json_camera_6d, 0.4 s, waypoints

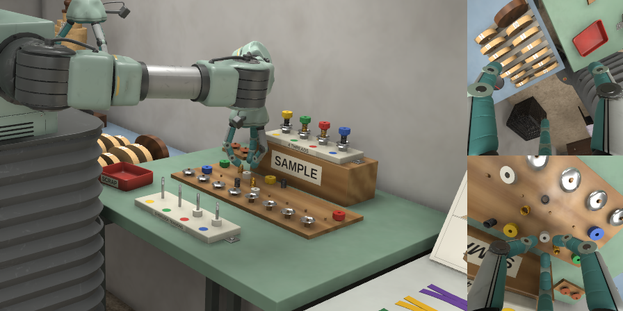R 33 11 1665, -4 95 30, -66 -25 71, 29, tips 0 -22 146, 20 11 146, -20 12 147. L -357 -236 1710, -4 95 30, 67 25 -70, 142, tips 0 82 147, 71 -41 147, -71 -41 147. Base. Camera 559, 4 -95 -30
{"right": {"position": [0.033, 0.011, 1.665], "rotation": [-0.747, 0.171, -0.642, -0.664, -0.246, 0.706], "gripper": 0.029, "thumb": [0.000, -0.022, 0.146], "index": [0.020, 0.011, 0.146], "middle": [-0.020, 0.012, 0.147]}, "left": {"position": [-0.357, -0.236, 1.710], "rotation": [0.745, -0.168, 0.646, 0.666, 0.248, -0.703], "gripper": 0.142, "thumb": [0.000, 0.082, 0.147], "index": [0.071, -0.041, 0.147], "middle": [-0.071, -0.041, 0.147]}, "base": [0.000, 0.000, 0.000]}

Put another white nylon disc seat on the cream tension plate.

{"right": {"position": [0.031, 0.037, 1.670], "rotation": [-0.747, 0.174, -0.642, -0.664, -0.247, 0.706], "gripper": 0.029, "thumb": [0.000, -0.022, 0.146], "index": [0.019, 0.011, 0.146], "middle": [-0.019, 0.012, 0.147]}, "left": {"position": [-0.357, -0.236, 1.710], "rotation": [0.745, -0.169, 0.646, 0.666, 0.249, -0.703], "gripper": 0.142, "thumb": [0.000, 0.082, 0.147], "index": [0.071, -0.041, 0.147], "middle": [-0.071, -0.041, 0.147]}, "base": [0.000, 0.000, 0.000]}
